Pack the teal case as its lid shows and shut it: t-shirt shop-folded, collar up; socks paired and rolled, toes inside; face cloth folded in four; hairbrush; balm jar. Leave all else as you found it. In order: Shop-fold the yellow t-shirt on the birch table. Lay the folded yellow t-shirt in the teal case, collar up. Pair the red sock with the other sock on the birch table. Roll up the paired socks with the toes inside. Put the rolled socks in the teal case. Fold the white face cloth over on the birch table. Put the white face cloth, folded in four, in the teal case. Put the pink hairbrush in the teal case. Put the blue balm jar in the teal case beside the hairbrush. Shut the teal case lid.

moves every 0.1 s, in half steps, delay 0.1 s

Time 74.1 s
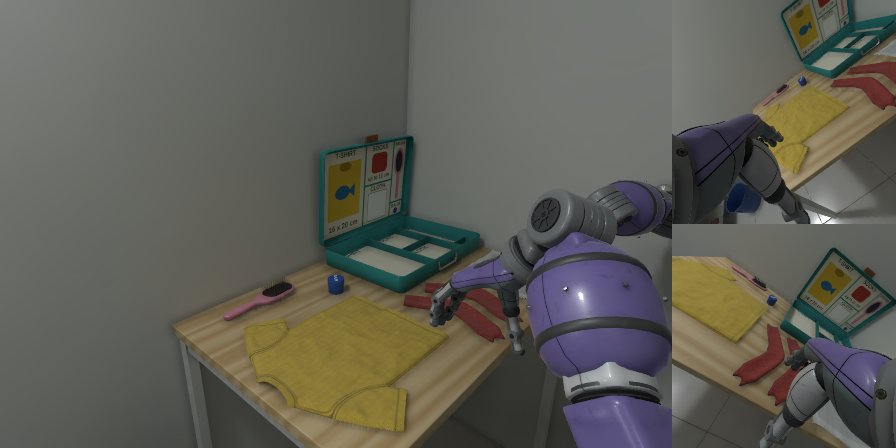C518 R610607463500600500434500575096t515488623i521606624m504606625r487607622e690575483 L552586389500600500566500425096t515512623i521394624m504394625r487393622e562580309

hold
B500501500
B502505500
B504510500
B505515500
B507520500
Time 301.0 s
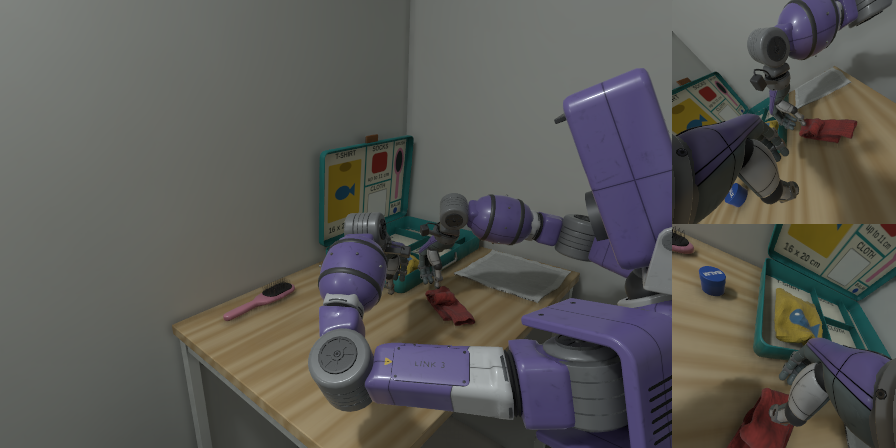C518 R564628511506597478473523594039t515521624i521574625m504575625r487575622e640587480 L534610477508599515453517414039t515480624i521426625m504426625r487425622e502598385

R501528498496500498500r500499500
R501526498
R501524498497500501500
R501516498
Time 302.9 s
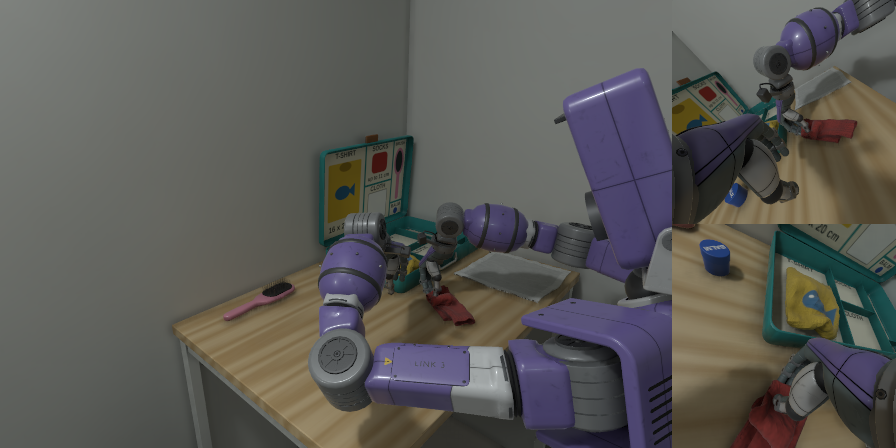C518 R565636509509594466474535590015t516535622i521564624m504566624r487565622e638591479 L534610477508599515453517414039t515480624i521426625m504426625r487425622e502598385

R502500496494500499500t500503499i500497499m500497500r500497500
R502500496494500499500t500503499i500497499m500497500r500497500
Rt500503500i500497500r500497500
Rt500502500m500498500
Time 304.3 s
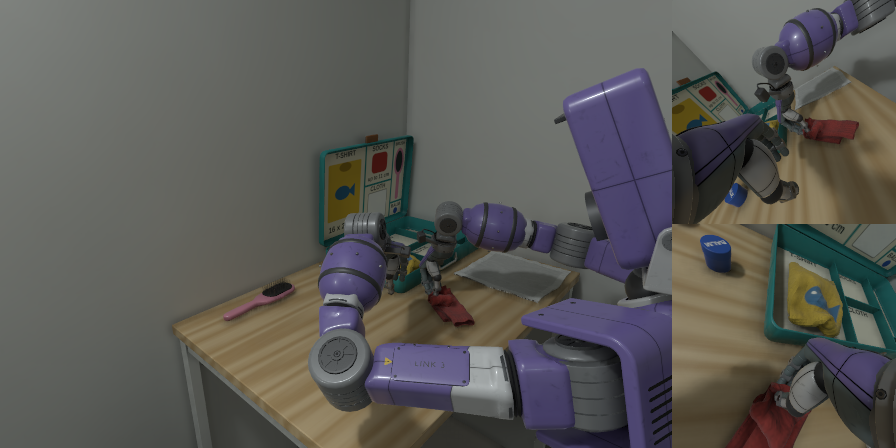C518 R565636508511592463475539589004t516540623i521558624m504559624r487556622e637591479 L534610477508599515453517414039t515480624i521426625m504426625r487425622e502598385

hold
Ri500496499m500498500
Rr500499500
R500498500502500501500t500506498m500497499
R501494498508500502500i500495499
R501490498514500503500
R502488496516500504500r500499500e521488506
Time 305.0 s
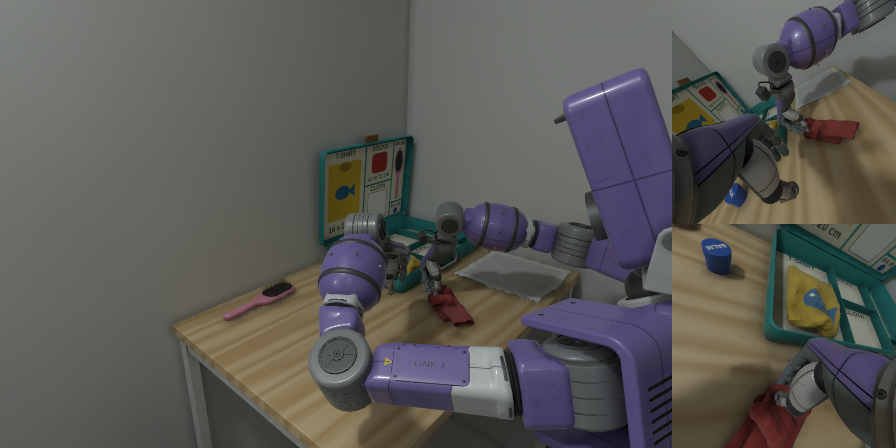C518 R565635508510594467474535590003t516540623i521558625m504558625r487554622e638590479 L534610477508599515453517414039t515480624i521426625m504426625r487425622e502598385

R502486496515500505500t500507498
R502486496515500505500m500497499
R500488496517500506500i499495498
R501488494519500507500
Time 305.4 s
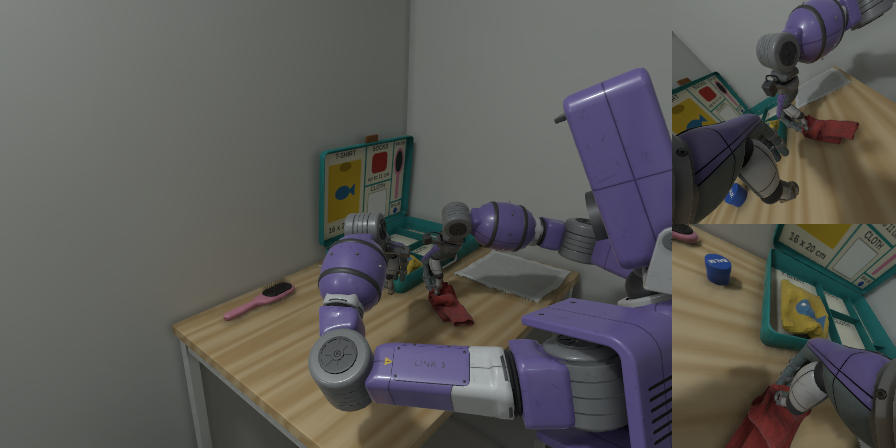C518 R565632507506598480473521594003t516540623i521557625m504558625r487554622e644588481 L534610477508599515453517414039t515480624i521426625m504426625r487425622e502598385

R502488492520500505500r500499500
R502486492521500506500
R503486490521500506500
R504488488521500506500
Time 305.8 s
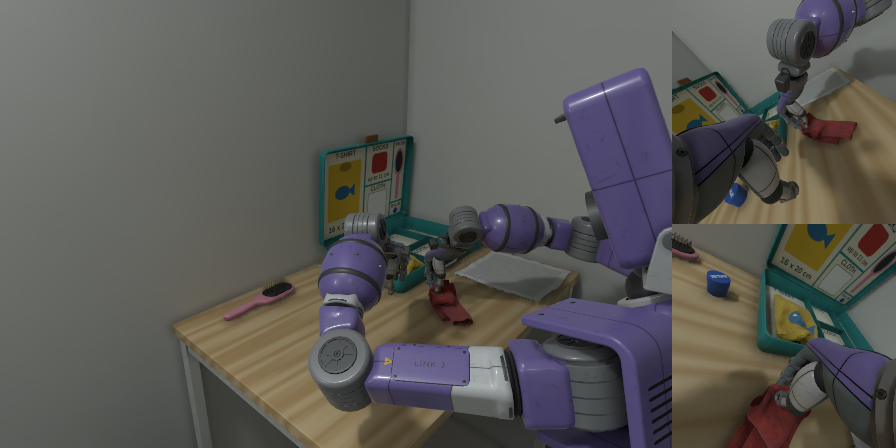C518 R565629506501600496472504596002t515540623i521557625m504558625r487553622e648588482 L534610477508599515453517414039t515480624i521426625m504426625r487425622e502598385

R504488488521500506500
R504490487523500507500
R505492485523500507500
R505492485521500506500e508494502
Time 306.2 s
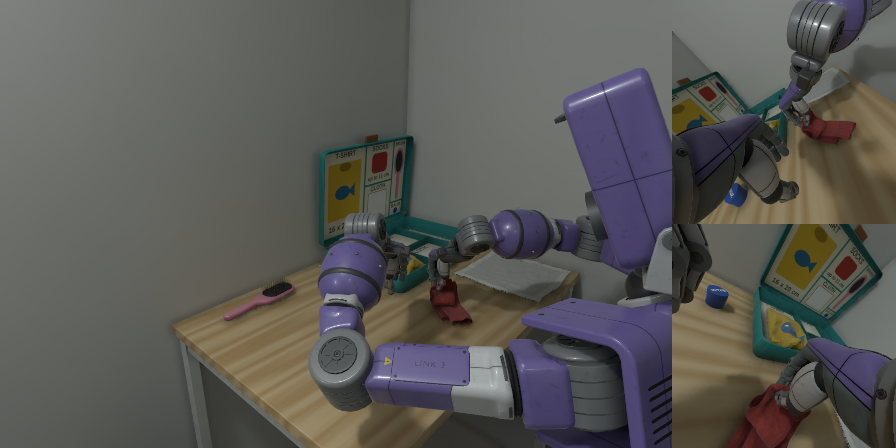C518 R566627504496599512473488595002t515540623i521557625m504558625r487553622e650588482 L534610477508599515453517414039t515480624i521426625m504426625r487425622e502598385

R505494485521500504500
R504496484520500505500
R503498486520502505500
R504498487520502505500
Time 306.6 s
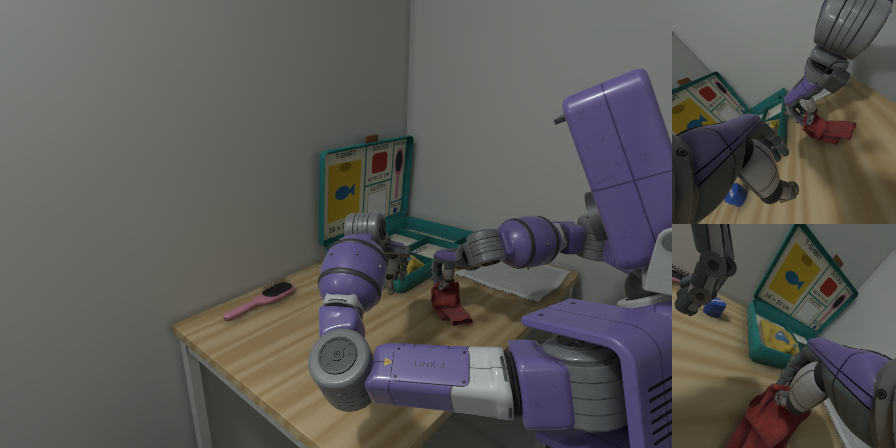C518 R567625501492596527474472592002t515540623i521557625m504558625r487553622e651587482 L534610477508599515453517414039t515480624i521426625m504426625r487425622e502598385

R504498484518500504500
R504500484516502504500
R504500484516502504500
R505500485513500504500
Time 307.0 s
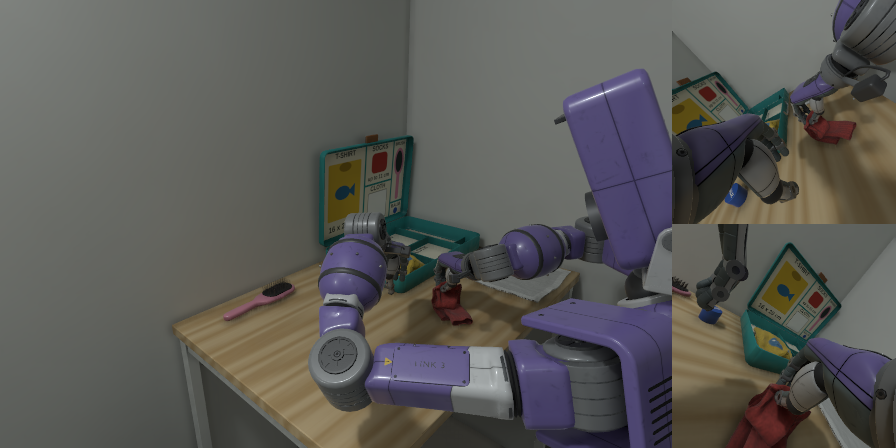C518 R568625498489591541476458587002t515540623i521557625m504558625r487553622e650589482 L534610477508599515453517414039t515480624i521426625m504426625r487425622e502598385

R505502489510500503500
R502500496
R498500499502500501500
hold
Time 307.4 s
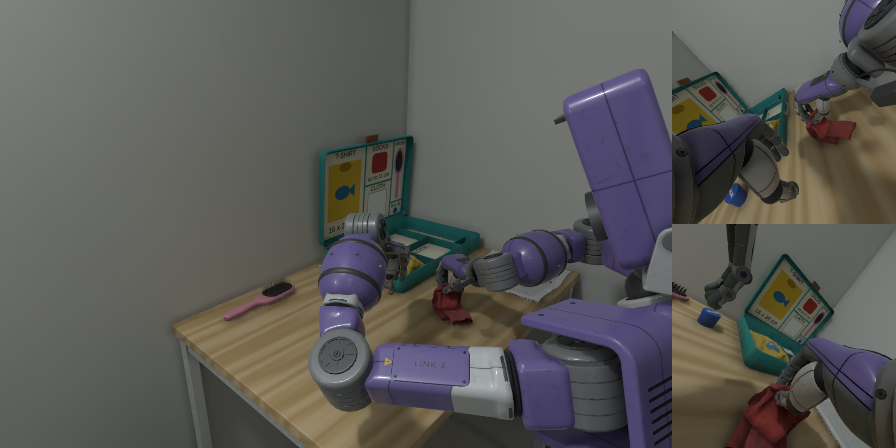C518 R568625497488588545477453585002t515540623i521557625m504558625r487553622e650590482 L534610477508599515453517414039t515480624i521426625m504426625r487425622e502598385

hold
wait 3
R503500495504500500500
R504500488508500502500e494494499
R504500484510500503500
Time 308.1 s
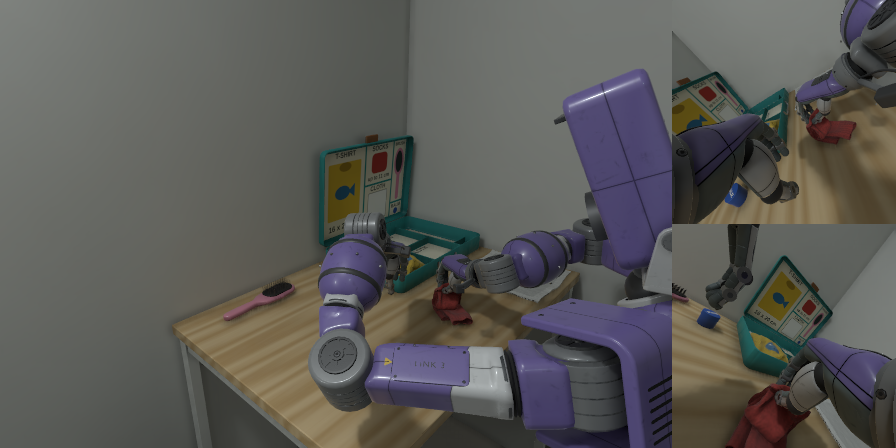C518 R568625496488587547477451584002t515540623i521557625m504558625r487553622e650590482 L534610477508599515453517414039t515480624i521426625m504426625r487425622e502598385

R504498482512500504500
R505500480512500504500
R504502482512500504500
R505502480512500504500
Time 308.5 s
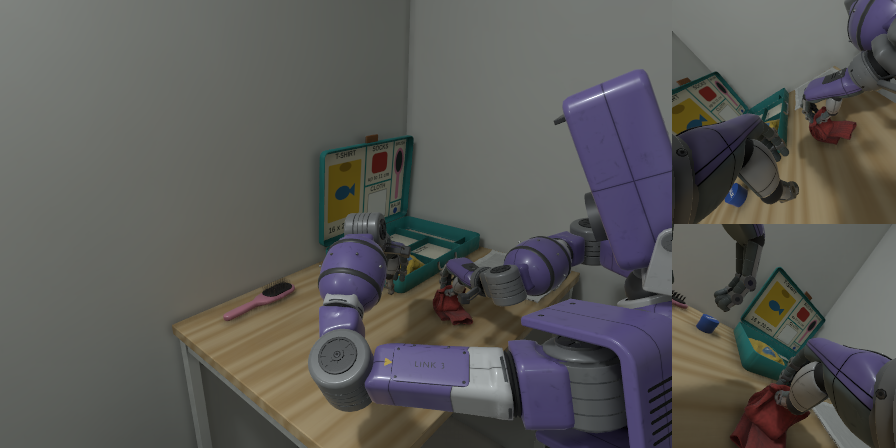C518 R569625492485582555478443579002t515540623i521557625m504558625r487553622e648590482 L534610477508599515453517414039t515480624i521426625m504426625r487425622e502599385

R507502481512500504500
R507504481510500503500
R504506482508500502500
R504506484506502501500
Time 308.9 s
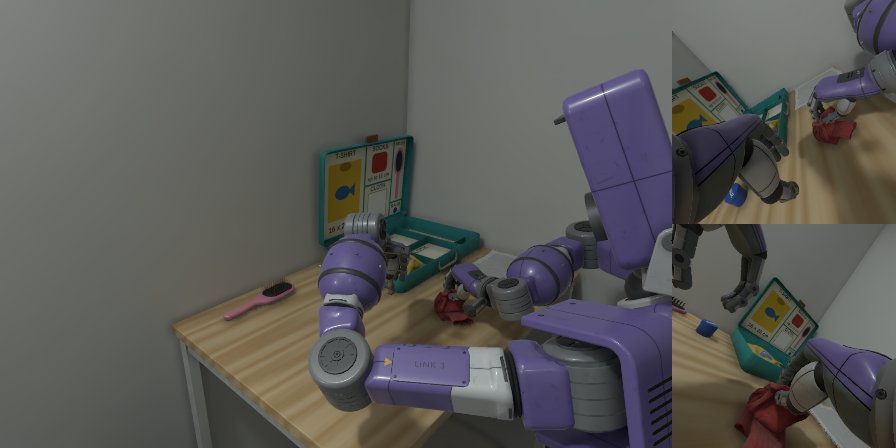C518 R571625488483577561480437575002t515540623i521557625m504558625r487553622e646592481 L534610477508599515453517414039t515480624i521426625m504426625r487425622e502599385

R504508484506500501500e487496496
R503508486506500501500e479474494
R504506488e476452495
R503504495502500501500e486460497
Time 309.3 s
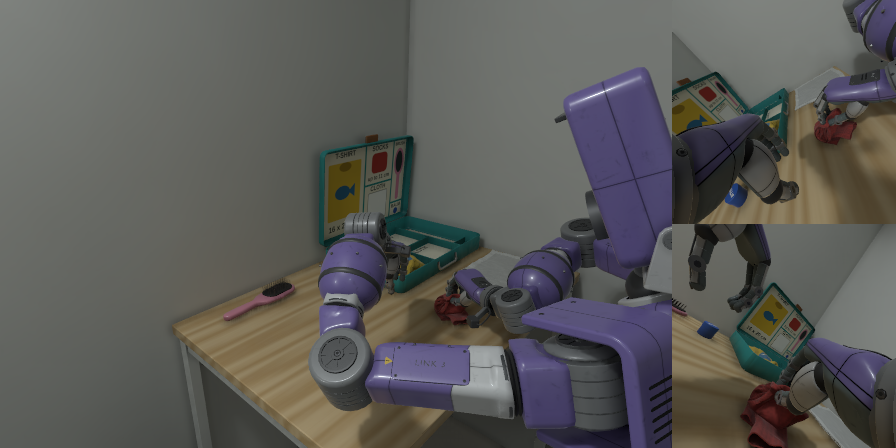C518 R571627485483575564481433572002t515540623i521557625m504557625r487553622e642587480 L534610477508599515453517414039t515480624i521426625m504426625r487425622e502598385

R501500498
hold
hold
hold
hold
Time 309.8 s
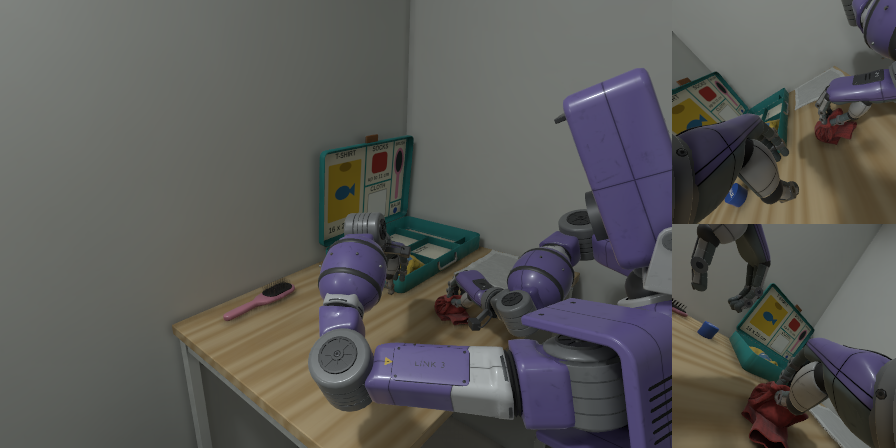C518 R571627485482574564481433572002t515540623i521557625m504557625r487553622e641585480 L534610477508599515453517414039t515480624i521426625m504426625r487425622e502598385

hold
R501502494e487484494
R501504489e481466493
R503504486e475464487
R503506486e475468487
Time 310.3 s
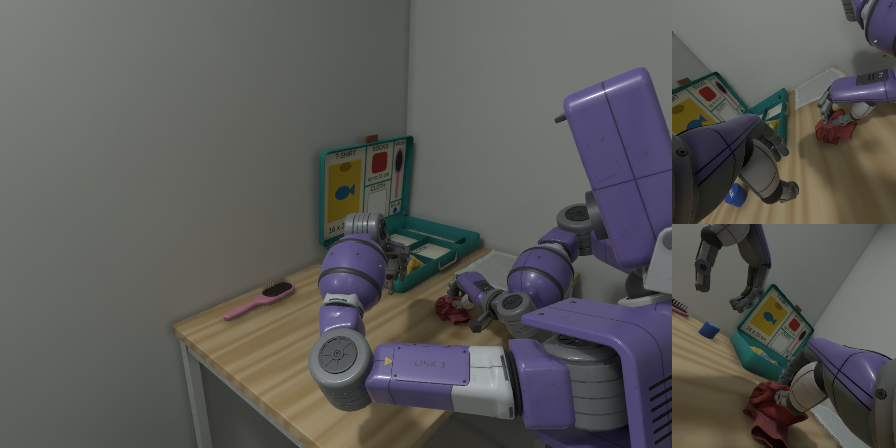C518 R572627484482574565481433572002t515540623i521557625m504557625r487553622e639581479 L534610477508599515453517414039t515480624i521426625m504426625r487425622e502598385

R502508487e479474489
R502512487e479482489
R502512487499498502500e486492493
R503512490e496502500
